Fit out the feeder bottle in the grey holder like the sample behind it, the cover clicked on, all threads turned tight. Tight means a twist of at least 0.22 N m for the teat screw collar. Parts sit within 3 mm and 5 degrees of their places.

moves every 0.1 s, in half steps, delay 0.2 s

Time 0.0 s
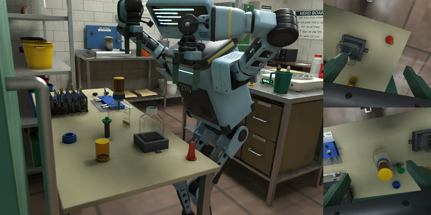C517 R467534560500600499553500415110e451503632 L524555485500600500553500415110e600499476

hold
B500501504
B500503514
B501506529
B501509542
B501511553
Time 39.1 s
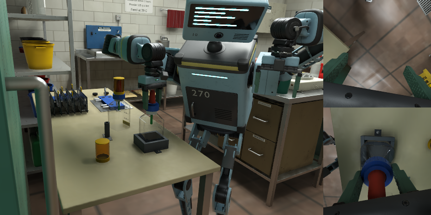C517 R493579499499600499421499439056e445526560 L600555468500600501589500455110e670499499

R500502500502606499500
R500502500502606499500
R500502500502606499500e505482504
R500502500500606500500
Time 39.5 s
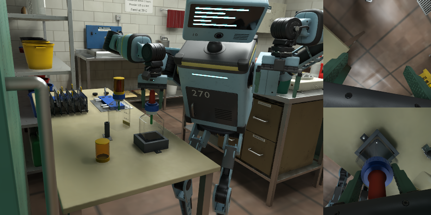C517 R493580499499600500401499515056e446522560 L600555468500600500589500455110e670499499

R501502502500606500500
R500502500500606500500e508480504
R500502500502606499500
R500502500502608499500
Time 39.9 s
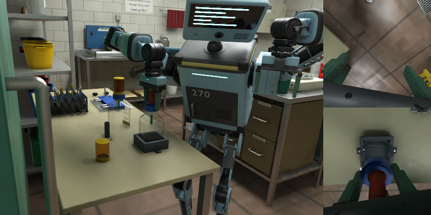C517 R493580499500600500443500582056e448518561 L600555467500600500589500455110e670499499

R500502500501608502500e514474505
R498502501501602502500
R498502501501576502500
R498502501501548502514
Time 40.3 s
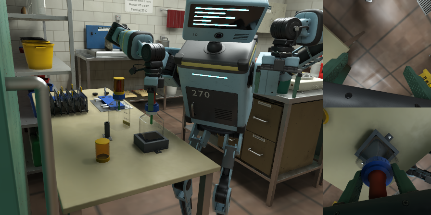C517 R493580498500600500521500598056e450513562 L600555468500600501589500455110e670499499

R498502501500524500500
hold
hold
R502500499500496500500
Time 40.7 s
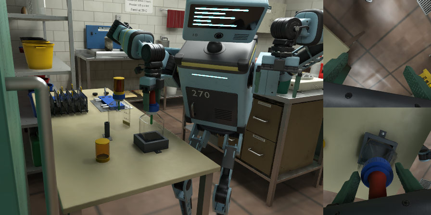C517 R493580499500600500550500586070e451511562 L600555468500600500589500455110e670499499

R502500499500478500500
R500500500500454500500
R500500500500426500500e493512497
R500500500500404500500
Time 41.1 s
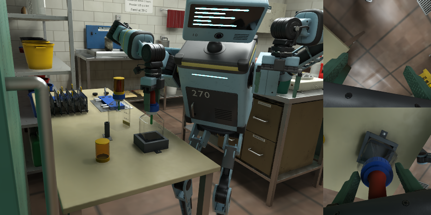C517 R493580499500600500540500592070e451511562 L600555468500600500589500455110e670499499

R500500500500398500500
R500500500500396500500
R500500500499394498500e490518500
R500500500499394498500
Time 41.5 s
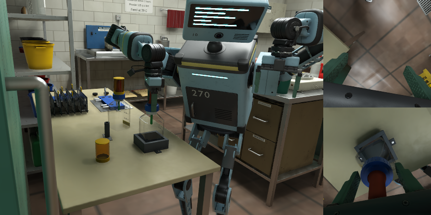C517 R493580499500600500470500595070e449515561 L600555468500600500589500455110e670499499

R500500500500396500500
R500500500500396500500
R500500500499396498500e493518497
R500500500499396498500
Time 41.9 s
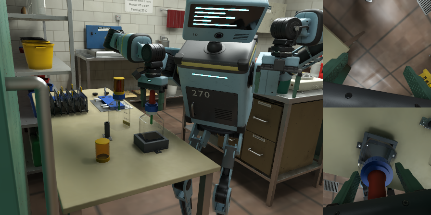C517 R493580499500600500410500544070e447520561 L600555468500600500589500455110e670499499

R500500500500394500500
R500502500500396500500e496516495
R500500500499396498500
R500500500499394498500
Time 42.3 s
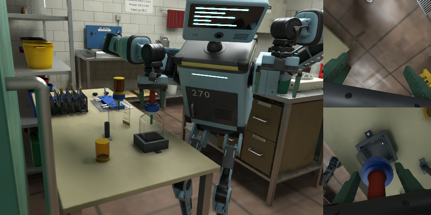C517 R493580499500600500406500466070e446524560 L600555468500600500589500455110e671499499

R500500500500394500500e498512497
R500500500500396500500
R500500500500396500500
R500500500499396498500e497510500
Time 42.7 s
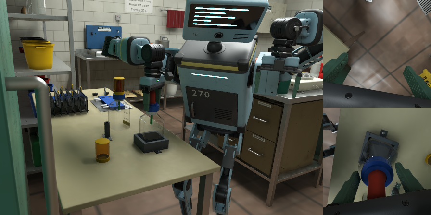C517 R493580499500600500459500409070e445528559 L600555468500600501589500455110e670499499

R500500500499394498500
R500500500500394500500
R500502500500396500500
R500500500499396498500e499508498
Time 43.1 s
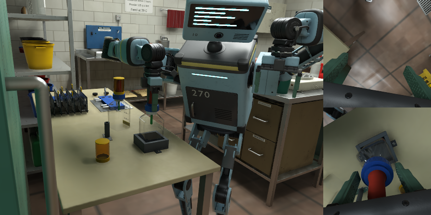C517 R493580499500600500537500407070e444530559 L600555468500600500589500455110e670499499

R500500500500394500500
R500500500500394500500
R500500500500396500500
R500500500499400498500e499510498
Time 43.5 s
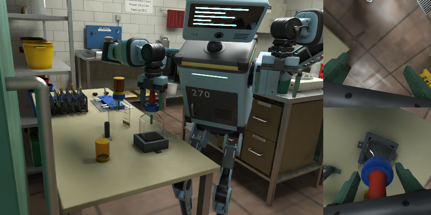C517 R493580499500600500592500462070e444533558 L600555468500600500589500455110e670499499

R500500500499418498500
R500500500500440500500
R500500500500468500500
hold
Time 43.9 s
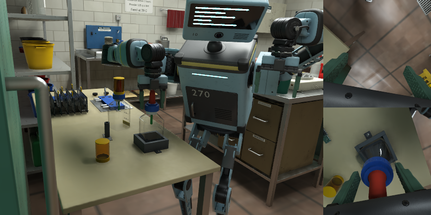C517 R493580499500600500596500528070e443536557 L600555468500600500589500455110e670499499

R500500500
R500500500500500500482
hold
hold
hold
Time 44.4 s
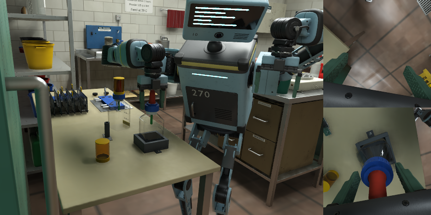C517 R493580499500600500593500537069e443537557 L600555468500600500589500455110e670499499

hold
R500500500500500500494
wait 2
R500500500501522502500
R500500500501548502500
R500500500500574500500e503488500
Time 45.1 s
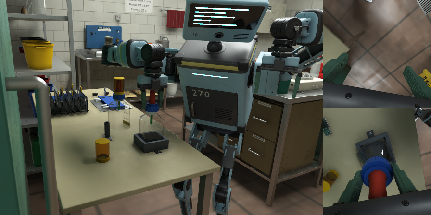C517 R493580499500600500594500535056e443537557 L600555468500600500589500455110e670499499

R500502500500594500500
R500502500501604502500
R500502500501606502500e501486504
R500502500501606502500
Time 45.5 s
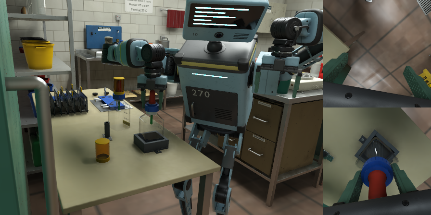C517 R493580498501600500597499475056e444535558 L600555468500600500589500455110e670498499

R501502502503604500500
R500502503503604500500e502484503
R498502501503604500500
R498502501503606500500
